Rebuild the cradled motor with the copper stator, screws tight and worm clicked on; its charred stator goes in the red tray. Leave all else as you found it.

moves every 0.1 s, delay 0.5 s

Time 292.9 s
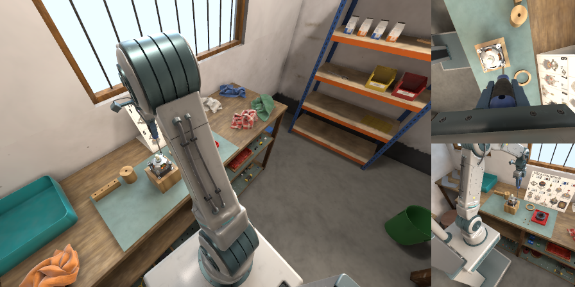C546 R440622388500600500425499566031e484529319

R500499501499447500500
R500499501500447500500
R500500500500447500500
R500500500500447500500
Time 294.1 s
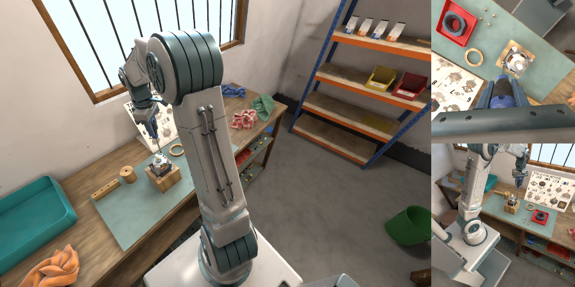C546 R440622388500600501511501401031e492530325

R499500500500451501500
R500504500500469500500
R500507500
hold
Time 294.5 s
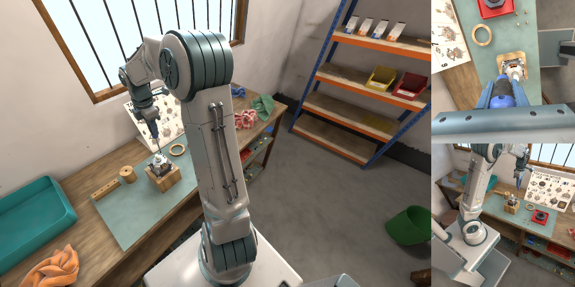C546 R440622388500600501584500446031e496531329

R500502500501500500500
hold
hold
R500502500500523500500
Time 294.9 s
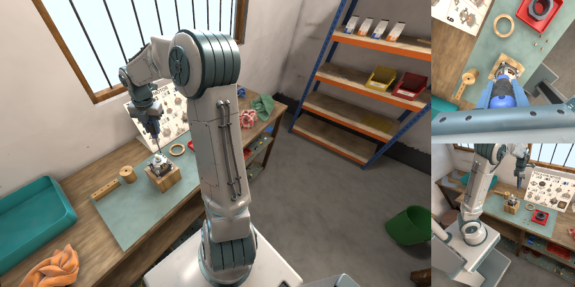C546 R440623388500600501600500491031e498531331

R500502500500545500500
R500502500500553500500
R500502500500553500500
R500502500500554500500
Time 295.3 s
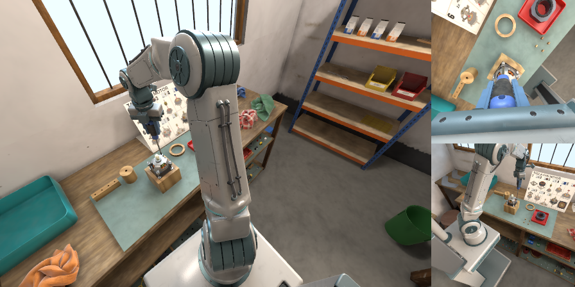C546 R440623388500600501600501491031e497531331

R500502500501554500500
R500502500501554500500
R500502500500554500500
R500502500500554500500
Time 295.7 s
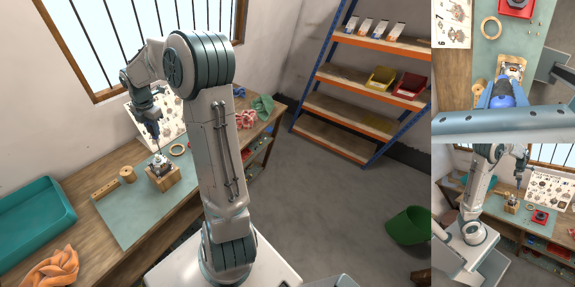C546 R440623388500600501576501435031e494531328

R500502500501554500500
R500502500501554500500
R500502500501554500500
R500502500500554500500
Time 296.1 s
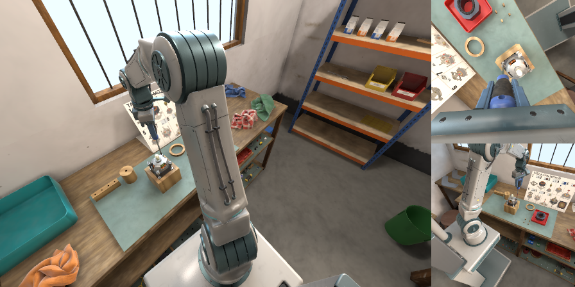C546 R440623388500600501497501400031e491530326

R500502500500554500500
R500502500501554500500
R500502500501554500500
R500502500500554500500
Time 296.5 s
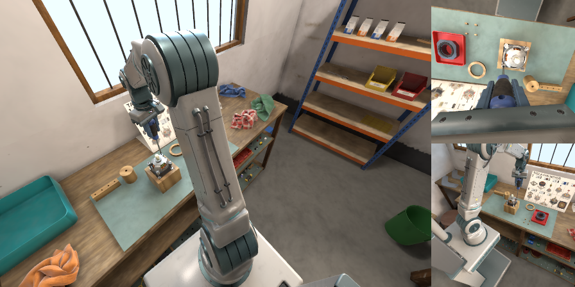C546 R440623388500600501433501426031e488530323

R500502501500554500500
R500502500500554499500
R500502500500554499500
R500502500500554499500
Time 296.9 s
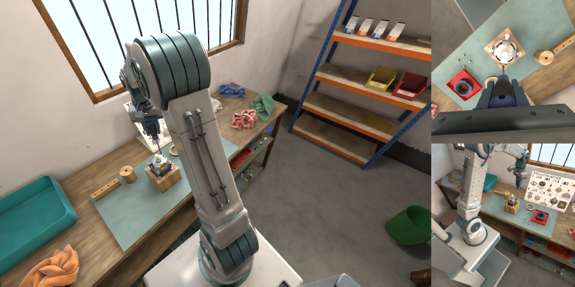C546 R440623388499600500400499506031e485530321

R500502500500554499500
R500502500500554499500
R500501500500550500500
R500498500500532500500
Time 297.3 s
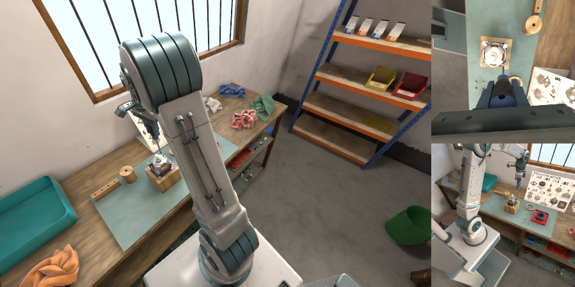C546 R440623388499600500428499569031e482530319

R500494500500508500500
R501494500499480500500
R502497500500459500500
R501500501500449500500
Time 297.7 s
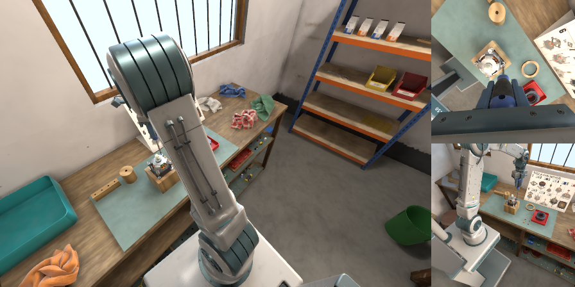C546 R439623388499600501507499600031e479530317

R500500500500447500500
R501499500500447500500
R501499500500448500500
R501500500500448500500
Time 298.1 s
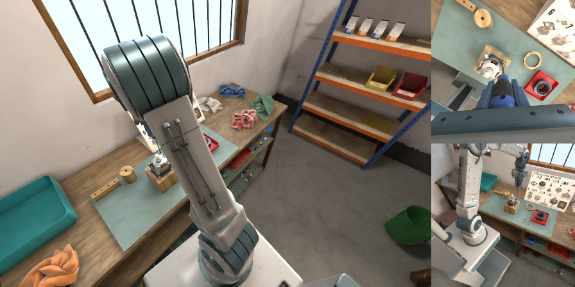C546 R440622388499600501485499599031e480530317

R500500500500447500500
R501500500500447500500
R501499500500447500500
R501500500500447500500
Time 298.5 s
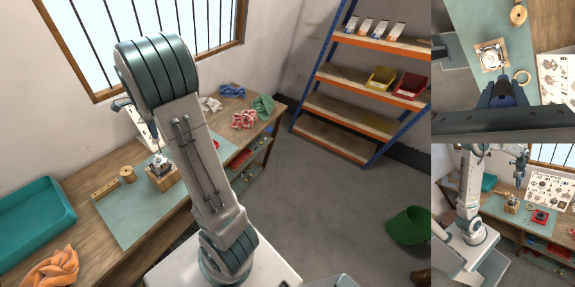C546 R440622388499600500425499566031e483529319

R500500501500447500500
R500500501500447500500e509500507
R500499501500447500500
R501500500500447500500
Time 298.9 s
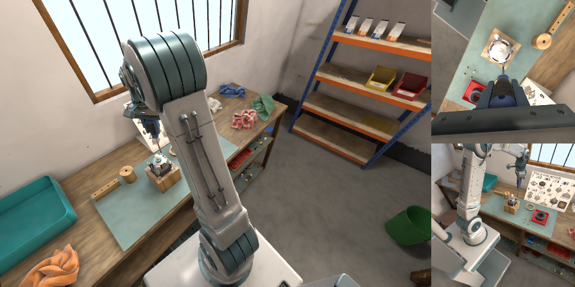C546 R440622388500600501402500482031e486529321

R500500500500447500500
R499500500500448500500
R499499501500448500500
R500499501500447500500
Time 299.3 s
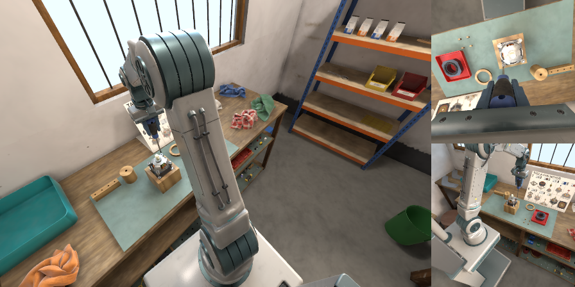C546 R440622388500600501444501417031e489529323

R500500500500447500500
R500500500500447501500
R499500500500447501500
R499499500501447500500
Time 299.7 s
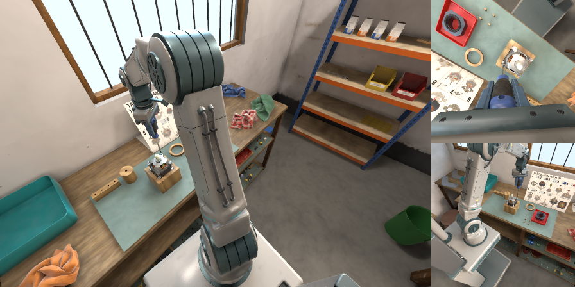C546 R440622388500600501520501402031e492530325

R499500500500451500500
R500504499500469500500
R500507500
R500505500
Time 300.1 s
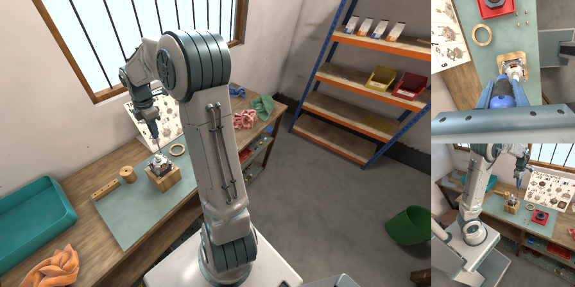C546 R440622388499600501579501438031e495530328

R500502500500500500500
hold
hold
R500502500500523500500
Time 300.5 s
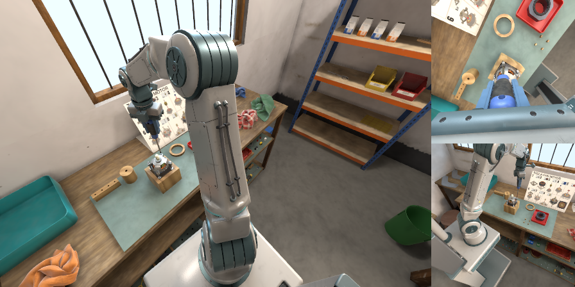C546 R440623388499600501600501491031e497531330

R500502500500545500500
R500502500500553500500
R500502500500554500500
R500502500500554500500
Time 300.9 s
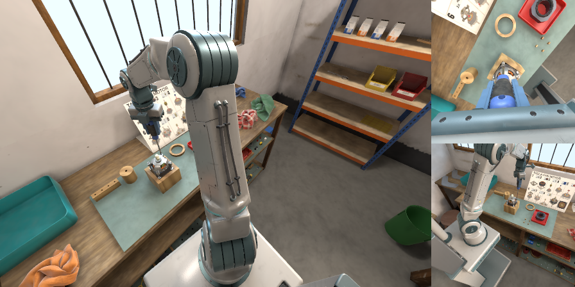C546 R440623388499600501599501487031e497531330

R500502500500554500500
R500502500500554500500
R500502500501554500500
R500502500501555500500
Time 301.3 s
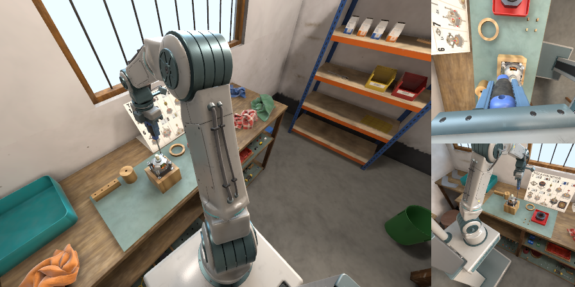C546 R440623388500600501562501421031e493530328

R500502500500555500500
R500502500500554500500
R500502500501554500500
R500502500501554500500
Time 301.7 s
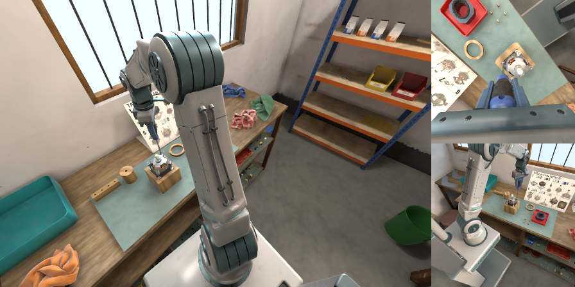C546 R440623388500600501497501400031e490530325

R500502500500554500500
R500502501500555500500
R500502500500555499500
R500502500500554499500
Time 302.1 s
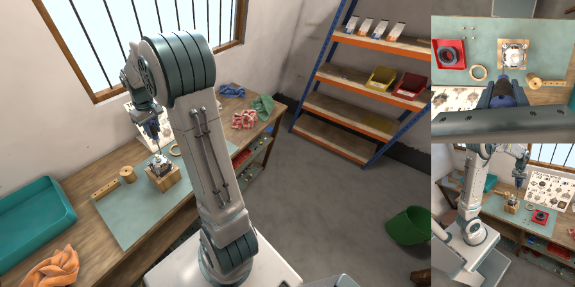C546 R440624388500600501426500433031e487530323

R500502500500554499500
R500502500500554499500
R500502500500554499500
R500502500500554499500
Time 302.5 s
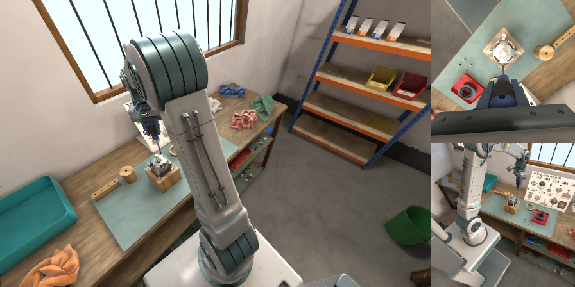C546 R440624388500600500400500507031e484530321

R500502500500555500500
R500502500500555500500e495501497
R500501500500551499500
R500498500500532499500
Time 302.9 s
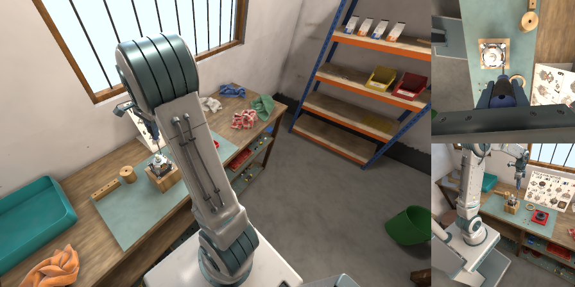C546 R439624388499600500435500576031e481530319

R500494500500508500500
R501494500500480500500
R502497500499459500500
R501500500499449500500
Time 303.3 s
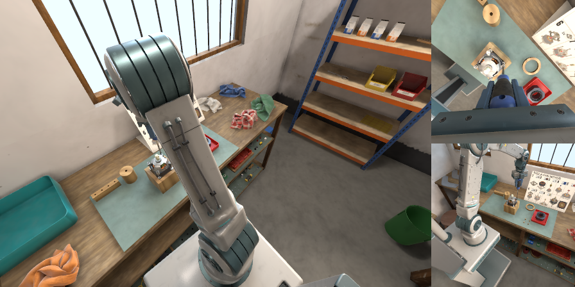C546 R439624388499600501509500600031e479530317

R501500500500447500500
R501499500500447500500
R501499500500447500500
R501500501500447500500
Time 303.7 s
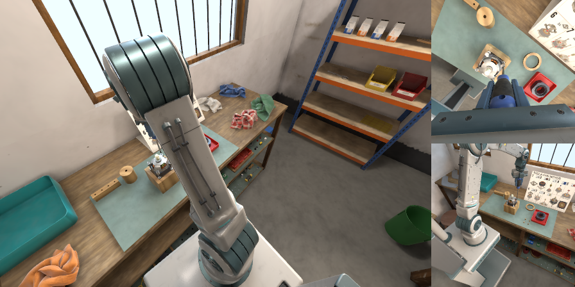C546 R440622388499600500486500599031e480530317

R501500500500448500500
R500500500500448500500
R500500500500447500500
R501500501500447500500
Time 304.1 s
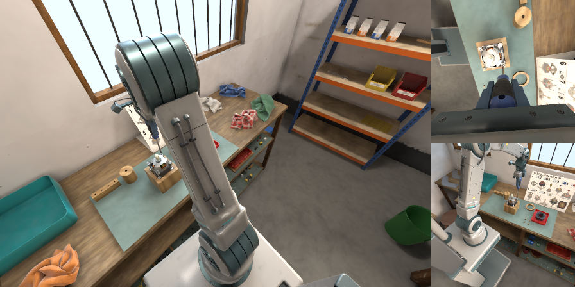C546 R440622388500600500419500559031e483529319

R501499501499447500500
R500499500500447500500
R500500500500447500500
R500500500500447500500
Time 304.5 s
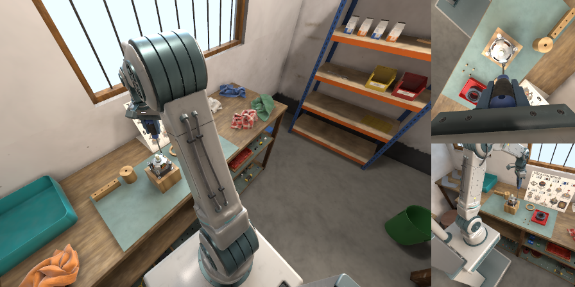C546 R440622388500600501401500484031e486529321

R500500501500447500500
R500500501500447500500
R499500500500448500500
R499499500500448500500
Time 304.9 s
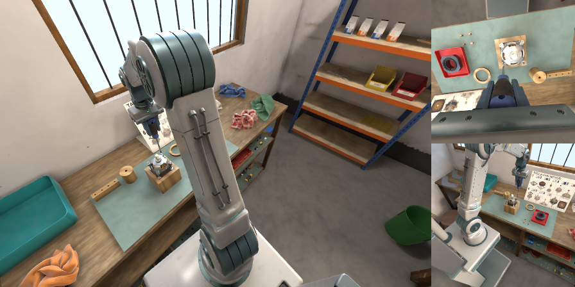C546 R440622388500600501452501413031e488529323

R500499501500447500500
R500500500500447501500
R500500500500447501500
R499499500500447500500
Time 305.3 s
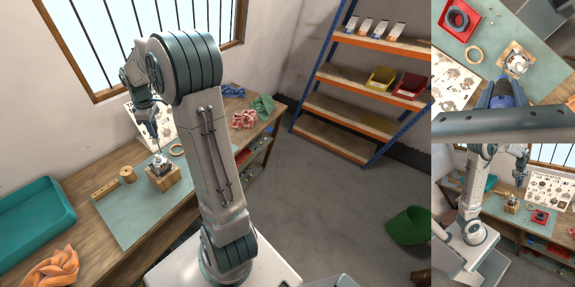C546 R440622388500600501519501402031e491530325

R499500500500451500500
R500504500500469500500
R500507500
R500505499
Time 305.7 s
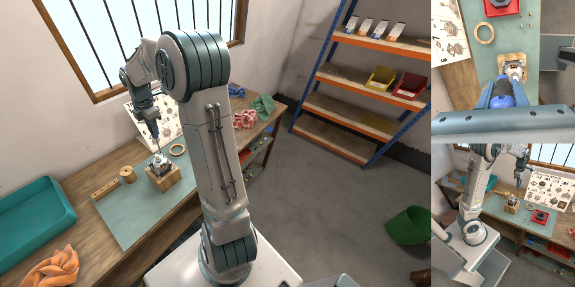C546 R440622388499600501584502445031e494530327

hold
hold
hold
R500502500500522500500
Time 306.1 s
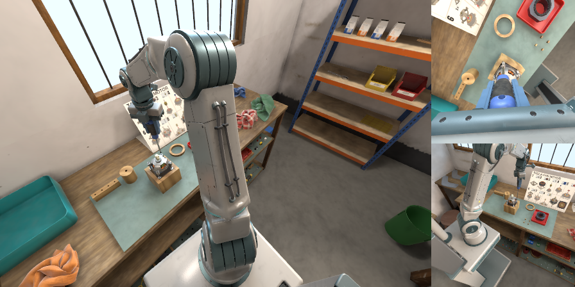C546 R440623388499600501599501490031e496531329

R500502500500545500500
R500502500500553500500
R500502500500554500500
R500502500500554500500
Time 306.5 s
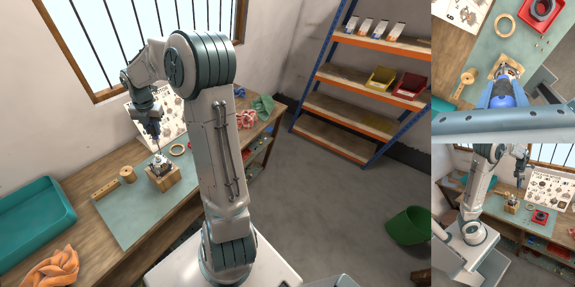C546 R440624388499600501599501486031e496531329

R500502500500554500500
R500502500500554500500
R500502500500555500500
R500502500500555500500
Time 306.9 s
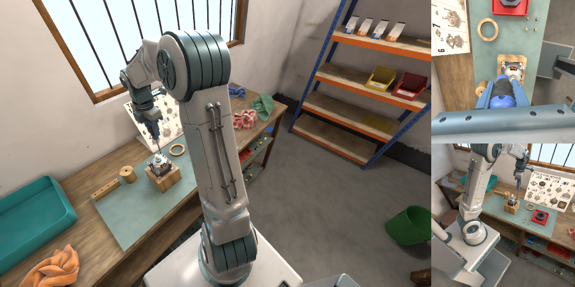C546 R440624388500600501568501427031e493530327

R500502500500554500500
R500502500501554500500
R500502500501554500500
R500502500500554500500
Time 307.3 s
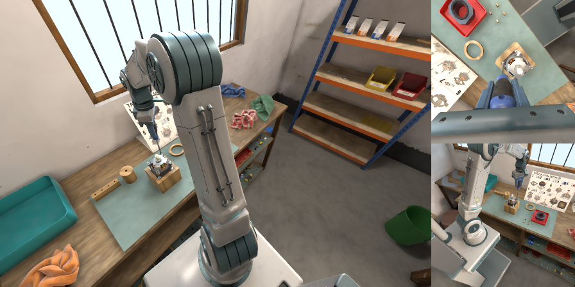C546 R440624388500600501495501400031e489530325

R500502500500554500500
R500502500500554499500
R500502500500555499500
R500502500500555500500
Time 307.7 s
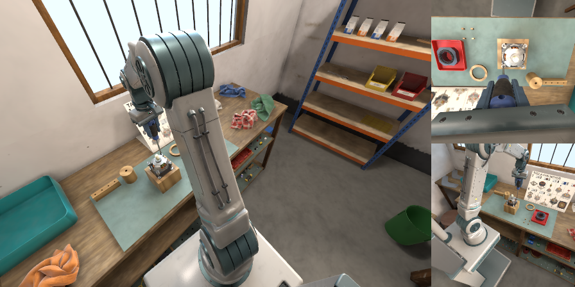C546 R440624388500600501425500434031e487530322

R500502500500554500500
R500502500500554499500
R499502500500554499500
R500502500500554499500
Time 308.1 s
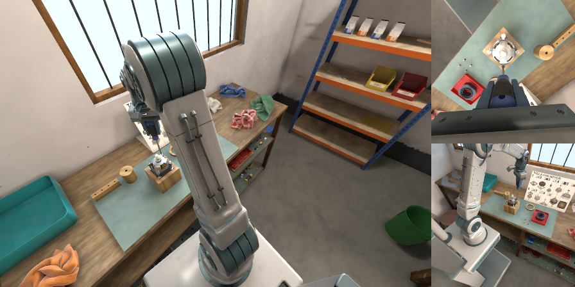C546 R440624388500600500400500509031e484530320

R500502500500554500500
R500502501500555500500
R500502500499551499500e494502498
R500498500499532499500
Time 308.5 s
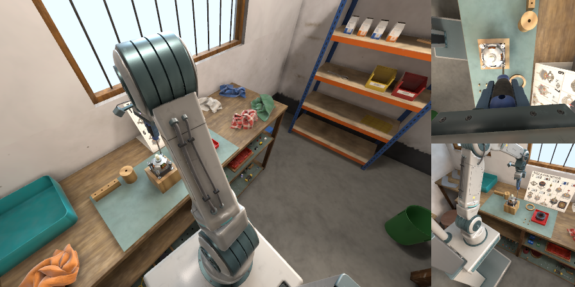C546 R440624387499600500437499578031e481530318

R500494500500508500500
R501494500500481500500
R502497500500459500500
R501499500500449500500
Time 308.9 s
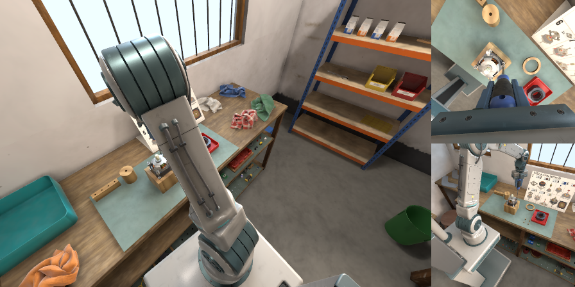C546 R439624388499600501510500599031e478530316

R501500500500447500500
R501500500499447500500
R501500500500447500500
R500500500500447500500
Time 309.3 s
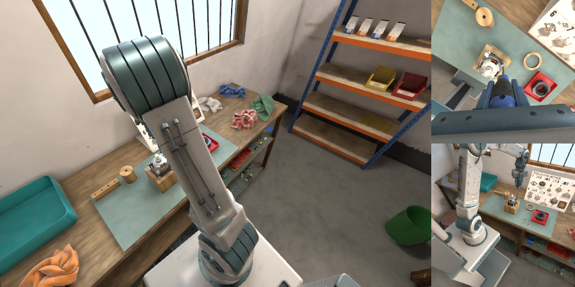C546 R440622388499600500478499598031e479530317

R501499500500447500500
R501500500500448500500
R501500501500448500500
R500499500500447500500
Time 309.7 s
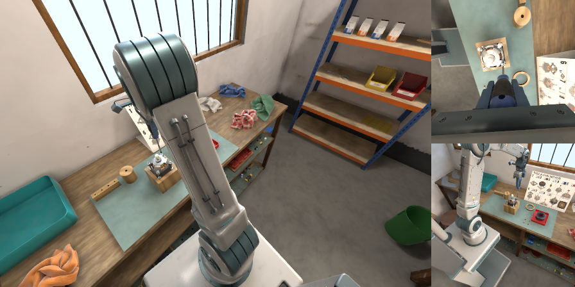C546 R440622388499600500420499561031e482529318

R500499500500447500500
R500500500500447500500
R500500501500447500500
R500500501500447500500
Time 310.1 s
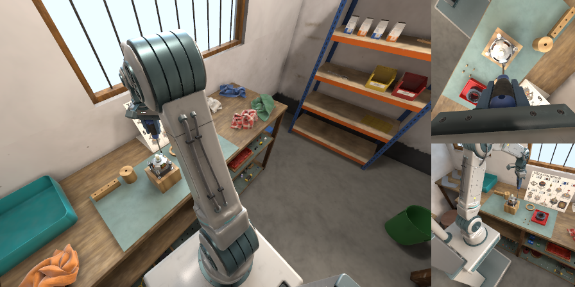C546 R440622388500600501401500486031e485529320

R500500501500447500500
R500500501500447500500
R500499501500447500500
R500499500500448500500
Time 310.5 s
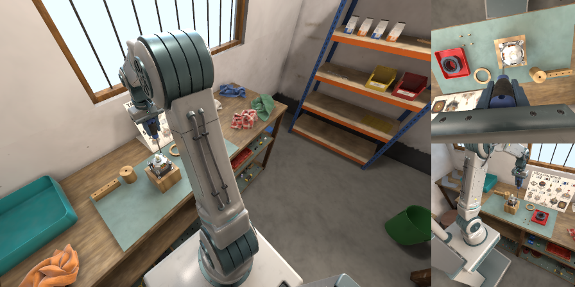C546 R440622388500600501442501419031e488529322

R499500500500448500500
R499500500500447500500
R499500500500447501500
R500499500500447501500
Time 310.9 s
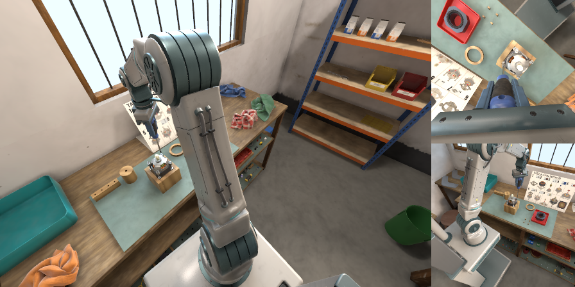C546 R440622388500600501518501402031e491530325

R500500499500451500500
R500504500500469500500
R500507500500489500500
R500505500
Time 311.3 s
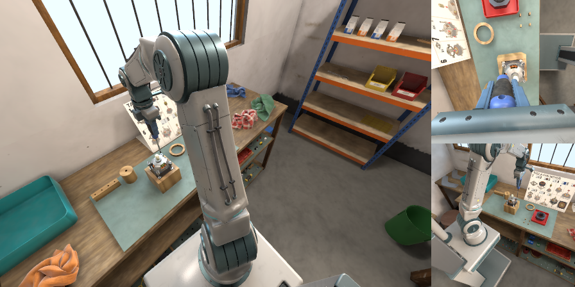C546 R440622388499600501583501444031e494530327

hold
hold
R500502500500522500500
R500502500500545500500
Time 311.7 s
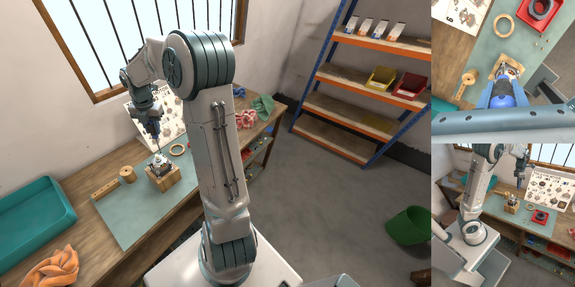C546 R440623388499600501599501488031e495531329

R500502500500553500500
R500502500500554500500
R500502500500554500500
R500502500500554500500
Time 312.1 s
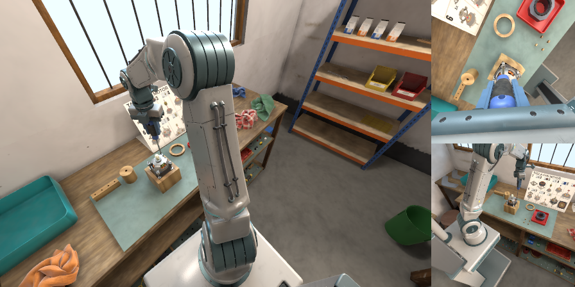C546 R440624388499600501597501476031e495531329

R500502500500554500500
R500502500500554500500
R500502500501554500500
R500502500501554500500
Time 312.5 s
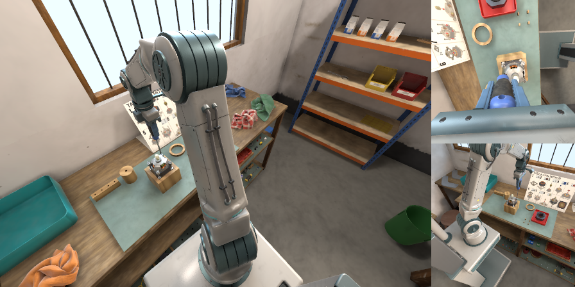C546 R440624388500600501551501414031e491530326

R500502500500555500500
R500502500500555500500
R499502500500554500500
R500502500501554500500
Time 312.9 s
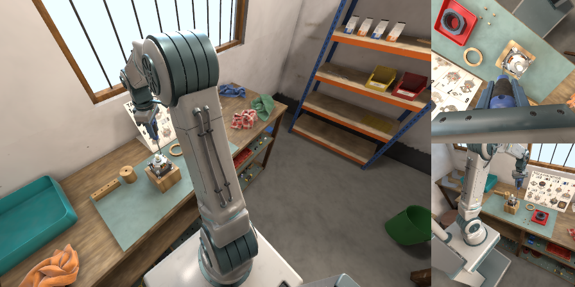C546 R440624388500600501474501403031e488530324

R500502500500554500500
R500502500500554500500
R499502500500554499500
R499502500500554499500
